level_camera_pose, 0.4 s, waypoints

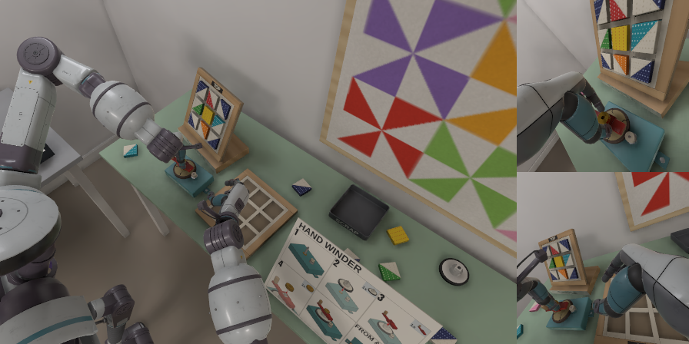R -145 922 587, -53 57 63, 77 0 64, 27, tips 22 25 153, 22 91 155, 9 55 93. L -313 993 769, 0 100 0, 28 0 -96, 18, tips 22 -32 153, 22 -85 155, 9 -56 78. Base. Camera 1099, -2 81 58, 100 2 0
R464730397447557563577500564027t500500500i500500500m500500500 L422748442500600500528500404018t500500500i500500500m500500500 B500500500

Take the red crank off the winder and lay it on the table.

R464730397447557563577500564028i500501500m500500499 L421748443501600500445501417021t500502500i499498500m500500508
